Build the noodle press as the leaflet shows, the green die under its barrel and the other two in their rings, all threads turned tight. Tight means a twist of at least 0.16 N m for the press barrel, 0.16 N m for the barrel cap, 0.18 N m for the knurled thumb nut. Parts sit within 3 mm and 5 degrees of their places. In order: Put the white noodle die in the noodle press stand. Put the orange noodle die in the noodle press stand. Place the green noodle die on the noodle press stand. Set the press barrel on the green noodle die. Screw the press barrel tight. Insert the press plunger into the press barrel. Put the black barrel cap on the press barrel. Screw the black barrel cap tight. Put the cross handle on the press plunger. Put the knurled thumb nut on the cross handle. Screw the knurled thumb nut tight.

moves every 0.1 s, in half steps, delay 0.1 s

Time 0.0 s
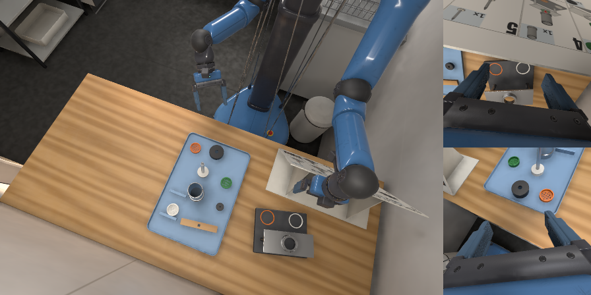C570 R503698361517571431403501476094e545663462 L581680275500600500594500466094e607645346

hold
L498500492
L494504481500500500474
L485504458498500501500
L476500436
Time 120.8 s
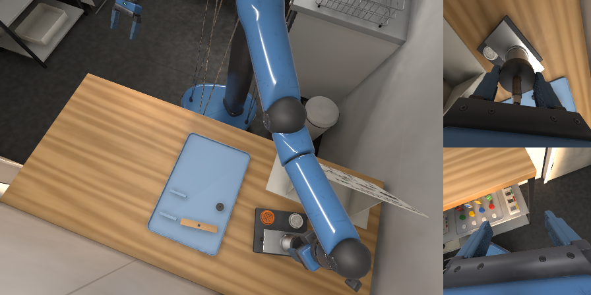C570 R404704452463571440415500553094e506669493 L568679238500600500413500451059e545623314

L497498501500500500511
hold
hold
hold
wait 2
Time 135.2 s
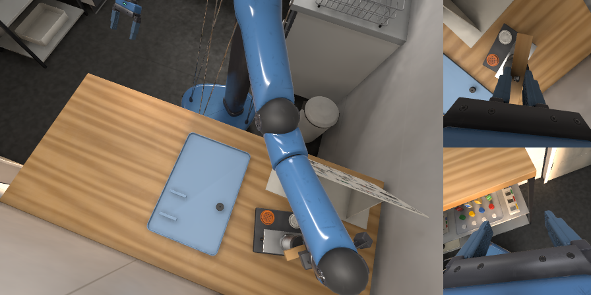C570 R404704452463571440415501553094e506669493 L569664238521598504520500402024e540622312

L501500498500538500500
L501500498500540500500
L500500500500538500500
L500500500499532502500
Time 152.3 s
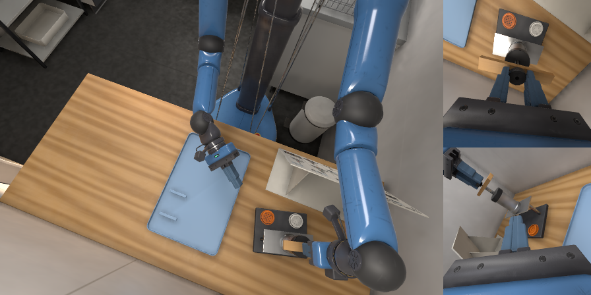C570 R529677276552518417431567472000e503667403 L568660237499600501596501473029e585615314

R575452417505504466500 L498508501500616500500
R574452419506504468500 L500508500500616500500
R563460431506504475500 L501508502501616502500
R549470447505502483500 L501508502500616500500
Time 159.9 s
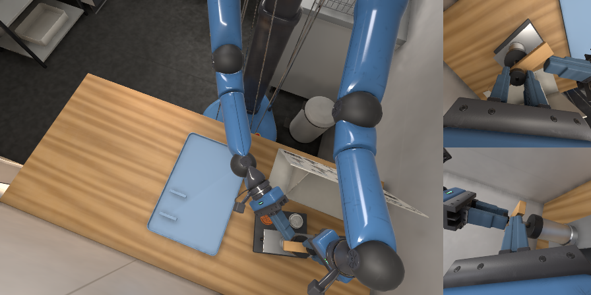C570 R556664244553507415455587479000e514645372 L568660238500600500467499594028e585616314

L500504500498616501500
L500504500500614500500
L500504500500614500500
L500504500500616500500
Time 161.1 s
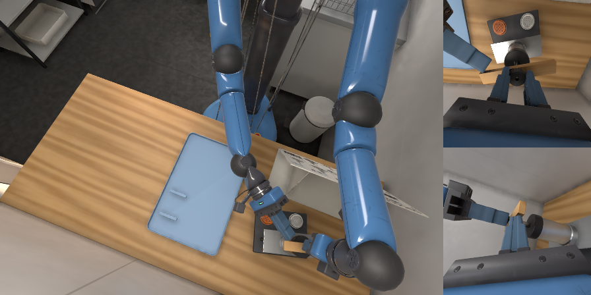C570 R556664244553507415455587479000e514645372 L568661238500600500576500435028e585616314

L500504500501616502500
L500504500501616502500
L498504501500616500500
L498504501498614501500
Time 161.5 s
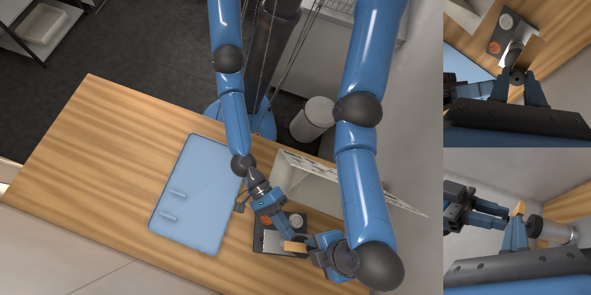C570 R556664244553507415455587479000e514645372 L568661237500600500498500400028e585616314

L498504501499614503500
L501504502500616500500
L500504500500616500500
L500504500500612500500
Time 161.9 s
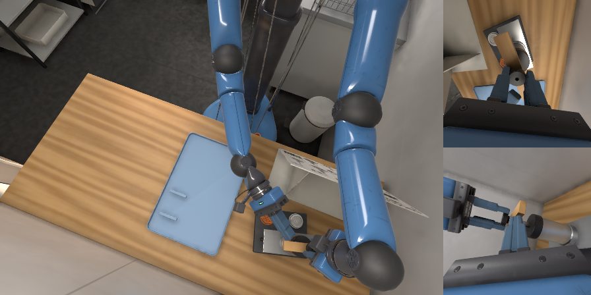C570 R556664244553507415455587479000e514645372 L568661238500600500422500437028e585616314

L501504502500596500500
L501504502500576500500
L500504500501542502500
L500504500501514502500
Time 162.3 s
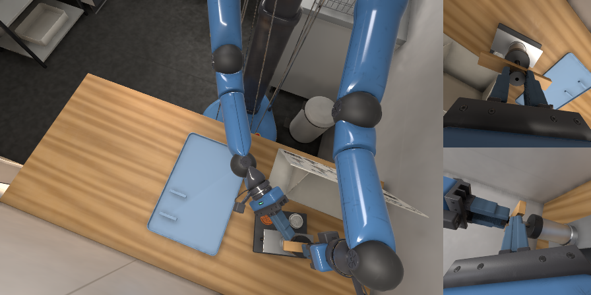C570 R556664244553507415455587479000e514645372 L568661237500600500400500496028e585616314

hold
hold
L499504503500500500512
hold
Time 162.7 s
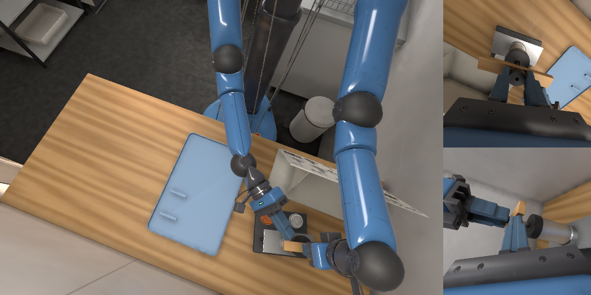C570 R556664244553507415455587479000e514645372 L568661237500600500400500499028e585616314

hold
L500504500
hold
hold
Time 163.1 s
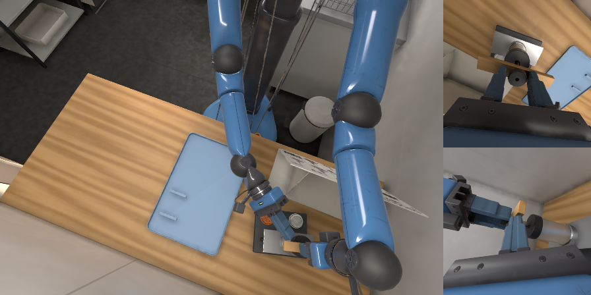C570 R556664244553507415455587479000e514645372 L568662237500600501400500499040e586616314

L501498502500482500500
L501498502500450500500
L500498500500420500500
L500498500500400500500
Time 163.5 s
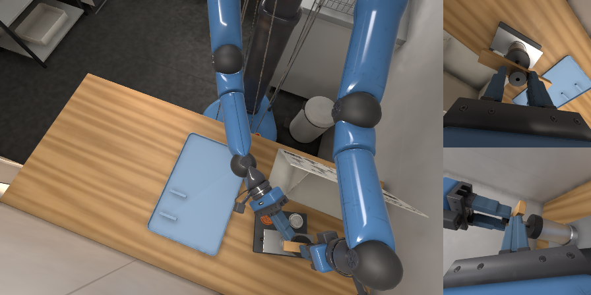C570 R556664244553507415455587479000e514645372 L568661238499600500407500464040e586616314

L500498500500390500500
L501500502502386499500
L501498502502386499500
L498498501500386500500
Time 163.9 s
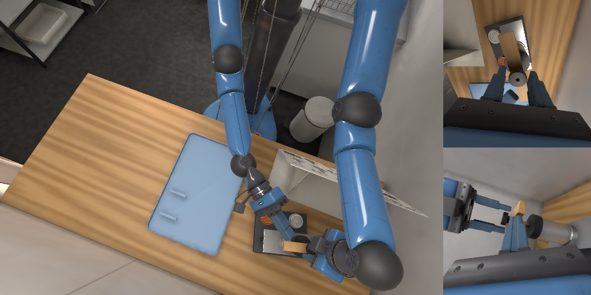C570 R556664244553507415455587479000e514645372 L568661238499600501466500406040e586616314

L498498501500386500500
L500498500502386499500
L500498500502386499500
L501498502500386500500
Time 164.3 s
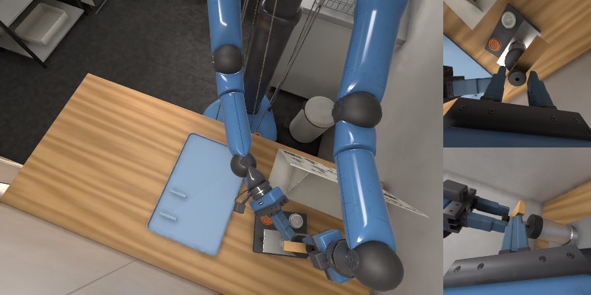C570 R556664244553507415455587479000e514645372 L568661237499600500550501414040e586616314

L501498502500386500500
L500498500502386499500
L500498500502386499500
L501498502500386500500
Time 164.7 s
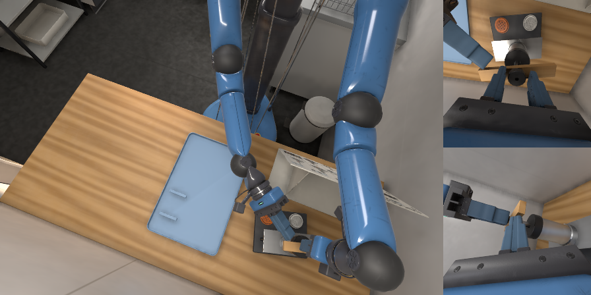C570 R556664244553507415455587479000e514645372 L568661237500600501599501483040e585616314

L501500502500386500500
L500500500500386500500
L500498500500386500500
L500498500500386500500
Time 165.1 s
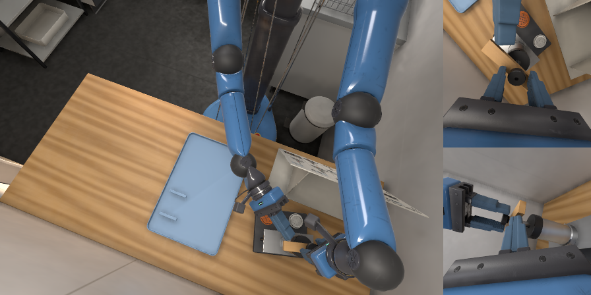C570 R556664244553507415455587479000e514645372 L568661237500600500576500565040e586616314

L501500502502386499500
L501500502502386499500
L500498500500386500500
L500498500500386500500
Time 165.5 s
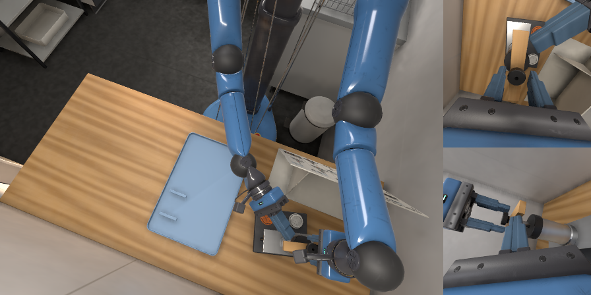C570 R556664244553507415455587479000e514645372 L568661237500600500499500600040e586616314

L498500501500386500500
L500500500500386500500
L501500502500398500500
L501498502500416500500
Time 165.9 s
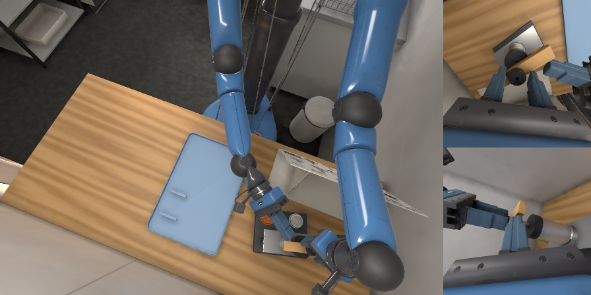C570 R556664244553507415455587479000e514645372 L568661238499600500425499566040e586616314

L500498500500444500460
L500500500500474500500
hold
hold
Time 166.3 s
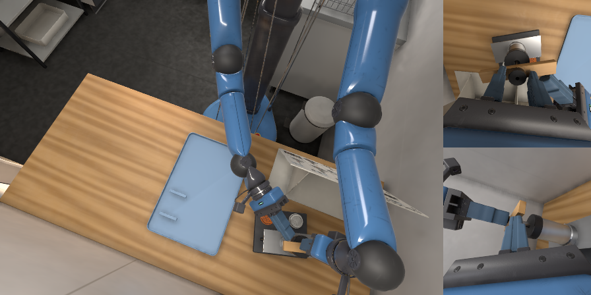C570 R556664244553507415455587479000e514645372 L568661238499600500410499544037e586616314

hold
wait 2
L500502500
L500504500500518500500
L500504500500550500500
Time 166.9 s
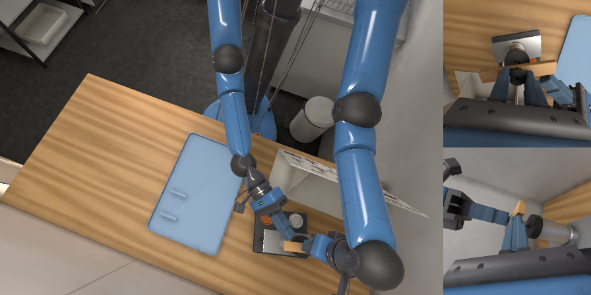C570 R556664244553507415455587479000e514644372 L568661238499600500411499546029e586616314

L500504500500582500500
L500504500500602500500
L500504500500612500500
L500504500500616500500
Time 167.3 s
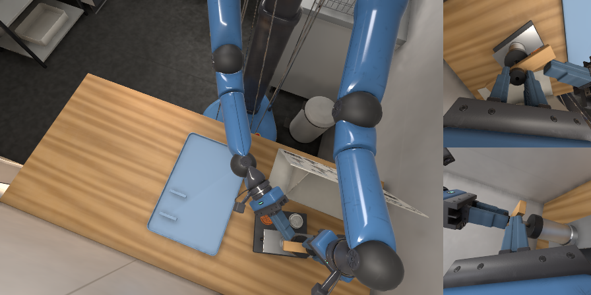C570 R556664244553507415455587479000e514644372 L568661237500600500457500590029e586616314

L499504503498616501500
L499504503498616501500
L500504500500616500500
L500504500500614500500
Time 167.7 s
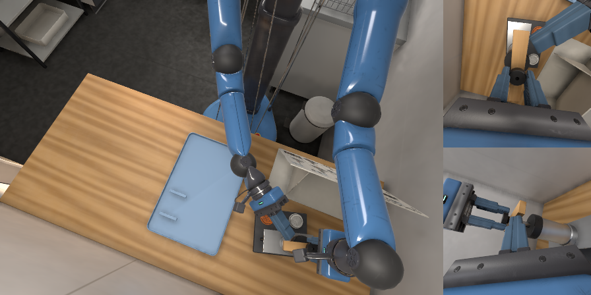C570 R556664244553507415455587479000e514645372 L568661238500600500542500591029e585616314

L500504500500614500500
L500504500500616500500
L498504501500616500500
L498504501500616500500
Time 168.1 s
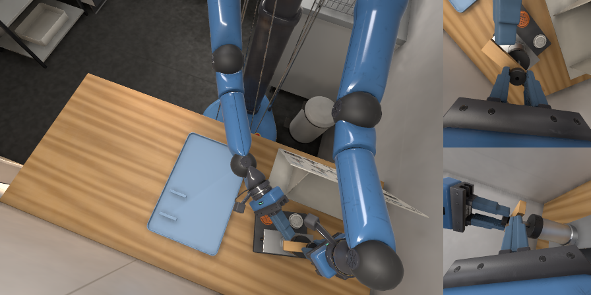C570 R556664244553507415455587479000e514645372 L568661237500600500596500527029e585616314

L500504500501616502500
L501504502501616502500
L501504502500616500500
L499504503500616500500
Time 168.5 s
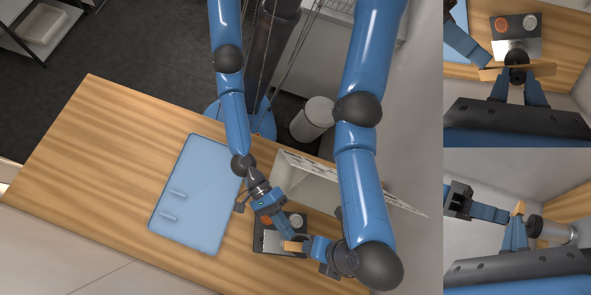C570 R556664244553507415455587479000e514645372 L568661237500600500582500443028e585616314

L499504503501616502500
L501504502501614502500
L501504502500616500500
L501504502500616500500
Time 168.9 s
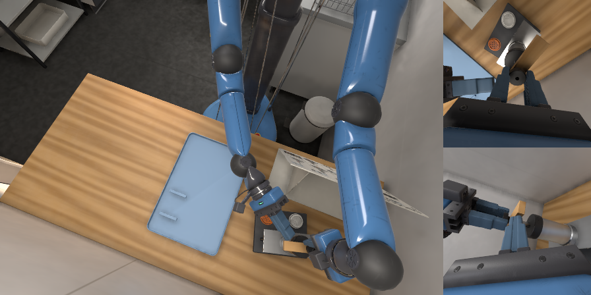C570 R556664244553507415455587479000e514645372 L568661237499600500510500400028e586616314

L500504500500616500500
L500504500500616500500
L500504500500616500500
L501504502500614500500
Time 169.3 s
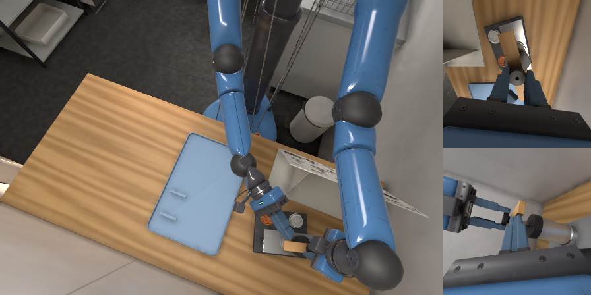C570 R556664244553507415455587479000e514645372 L568661238500600500429500429028e585616314

L501504502500604500500
L500504500500586500500
L500504500500558500500
L500504500501528502500
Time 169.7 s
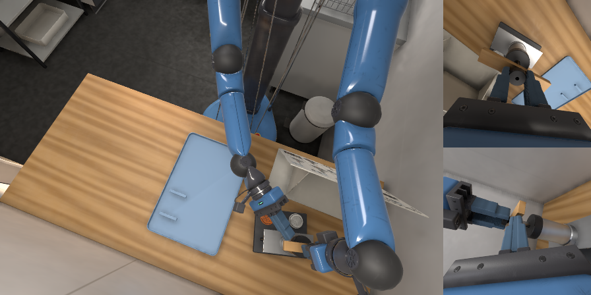C570 R556664244553507415455587479000e514645372 L568661238500600500400500492028e585616314

hold
hold
L500504500500500500500
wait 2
L500504500500500500512
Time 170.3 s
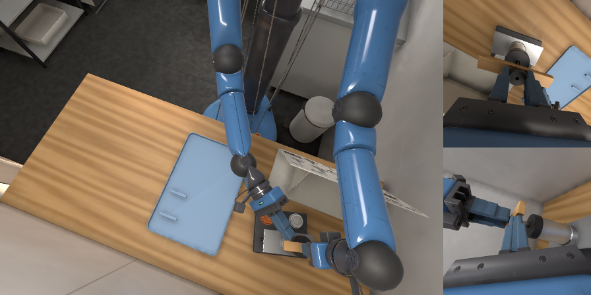C570 R556664244553507415455587479000e514645372 L568661238500600500400500499028e586616314

hold
hold
hold
hold
hold
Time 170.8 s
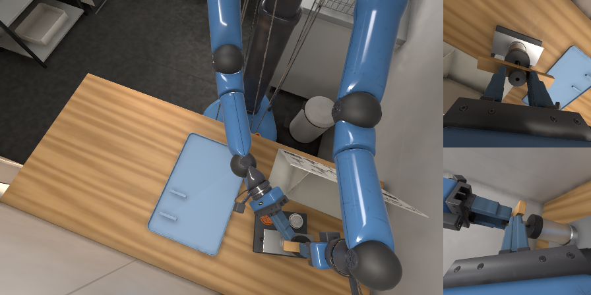C570 R556664244553507415455587479000e514645372 L568662237500600500400500499040e586616314

L499498503500482500500
L501498502500450500500
L500498500500420500500
L500498500500400500500
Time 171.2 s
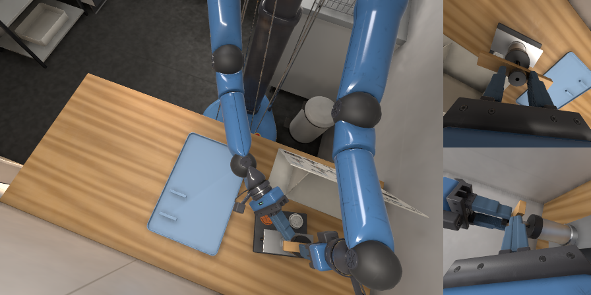C570 R556664244553507415455587479000e514645372 L568662238500600500404500473040e586616314

L500498500500390500500
L501500502502386499500
L501498502502386499500
L500498500500386500500
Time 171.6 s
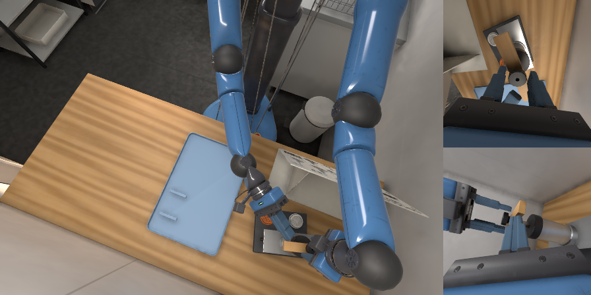C570 R556664244553507415455587479000e514645372 L568661238499600501456500410040e586616314

L500498500500384500500
L501498502502386499500
L500498500502386499500
L500498500500386500500
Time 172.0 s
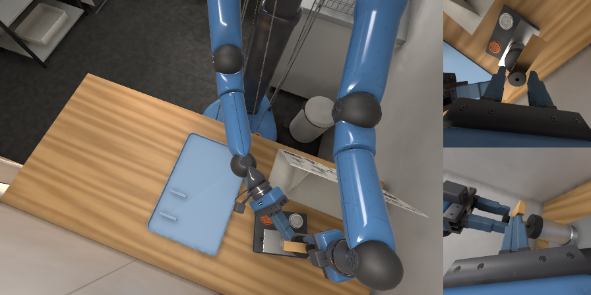C570 R556664244553507415455587479000e514645372 L568661238499600501541501409040e586616314

L501498502500386500500
L501498502502386499500
L500498500502386499500
L498498501500386500500
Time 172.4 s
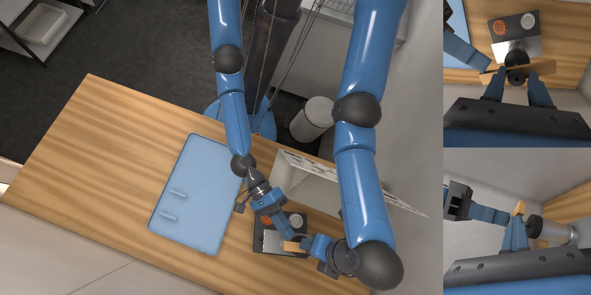C570 R556664244553507415455587479000e514645372 L568661238499600501596501473040e586616314

L498500501500386500500
L501500502500386500500
L501498502500386500500
L500500500502386499500
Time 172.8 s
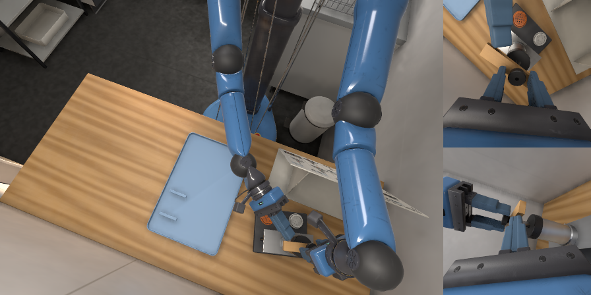C570 R556664244553507415455587479000e514645372 L568661238499600500583500556040e586617314

L500500500502386499500
L500498500500386500500
L501500502500386500500
L501500502500386500500
